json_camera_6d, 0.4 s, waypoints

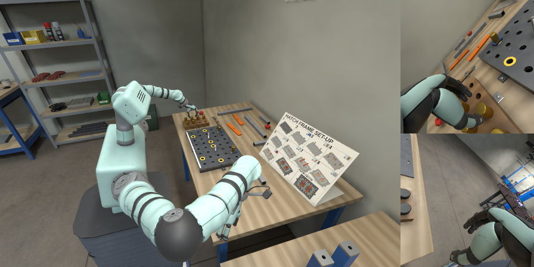R 94 305 610, 5 84 54, -64 44 -62, 45, tips 12 10 104, 18 68 105, 3 68 106. L -58 -133 1494, 5 84 54, -97 18 -18, 36, tips 13 -15 105, 18 -64 106, 4 -64 106. Base. Camera 762, -5 -84 -54
{"right": {"position": [0.094, 0.305, 0.610], "rotation": [0.764, 0.316, -0.563, -0.644, 0.442, -0.625], "gripper": 0.045, "thumb": [0.012, 0.010, 0.104], "index": [0.018, 0.068, 0.105], "middle": [0.003, 0.068, 0.106]}, "left": {"position": [-0.058, -0.133, 1.494], "rotation": [0.252, 0.512, -0.821, -0.966, 0.180, -0.184], "gripper": 0.036, "thumb": [0.013, -0.015, 0.105], "index": [0.018, -0.064, 0.106], "middle": [0.004, -0.064, 0.106]}, "base": [0.000, 0.000, 0.000]}

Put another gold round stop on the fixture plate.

{"right": {"position": [0.094, 0.304, 0.610], "rotation": [0.764, 0.316, -0.563, -0.644, 0.442, -0.625], "gripper": 0.046, "thumb": [0.012, 0.010, 0.104], "index": [0.018, 0.069, 0.105], "middle": [0.003, 0.069, 0.106]}, "left": {"position": [-0.056, -0.117, 1.503], "rotation": [0.252, 0.512, -0.821, -0.966, 0.180, -0.184], "gripper": 0.036, "thumb": [0.013, -0.015, 0.105], "index": [0.018, -0.064, 0.106], "middle": [0.004, -0.063, 0.106]}, "base": [0.000, 0.000, 0.000]}
